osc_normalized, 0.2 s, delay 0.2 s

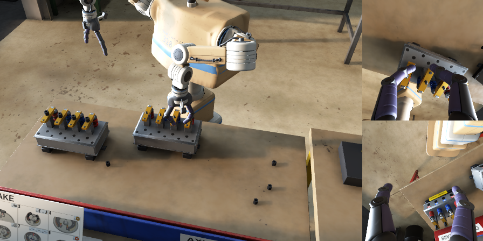R 324 -306 298, 0 0 -100, 0 100 0, 126, tips 0 -74 146, 0 74 147. L 332 240 195, 0 -1 -100, 84 -55 1, 30, tips 0 24 145, 0 -23 146. Base. Camera 1050 946 1142, -52 -51 -68, -70 71 1

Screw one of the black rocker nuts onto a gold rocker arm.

[-0.001, 0.003, 0.001, 0.000, 0.000, 0.000, -1.00, 0.000, 0.000, 0.000, 0.000, 0.000, 0.000, 0.015, 0.230, -0.064, 0.009, 0.002, 0.230, 0.52, 0.000, 0.000, 0.000, 0.000, 0.000, 0.000, 0.000, 0.000, 0.000]
